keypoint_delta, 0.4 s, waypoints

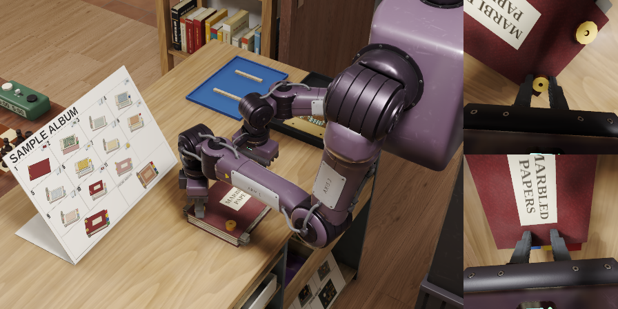R 54 1154 1255, 0 100 0, -83 0 56, 30. L -80 1151 1134, 0 100 0, -1 0 -100, 23. Base. Camera 1204, 0 65 76, 100 0 0

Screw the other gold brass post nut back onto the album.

R501502500500501501500501501 L499500500485500532515499470 B500500500
